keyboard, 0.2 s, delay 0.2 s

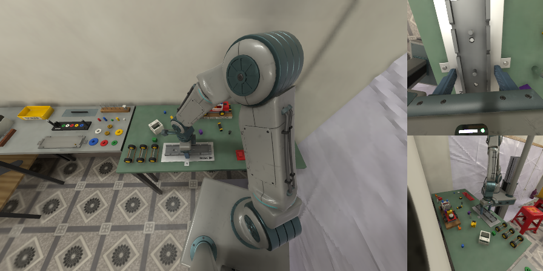R -74 641 331, 0 100 0, -3 0 100, 74. Base. Camera 675, 1 84 54, 100 -1 0

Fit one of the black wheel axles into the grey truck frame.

> a39 r19 s3 z29
